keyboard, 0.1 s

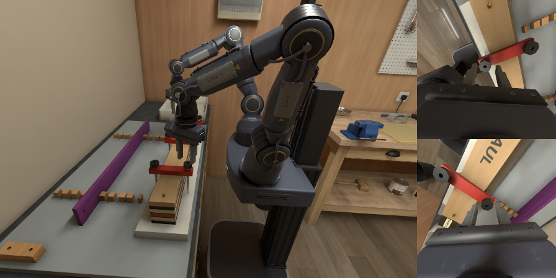R -147 374 1006, 1 100 0, -79 1 -62, 41. L -57 373 561, 0 100 0, -87 0 50, 41. Base. Camera 590, 2 47 88, 100 -4 0

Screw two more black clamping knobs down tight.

R> f7 w1 q12 L> d1 f1 q13
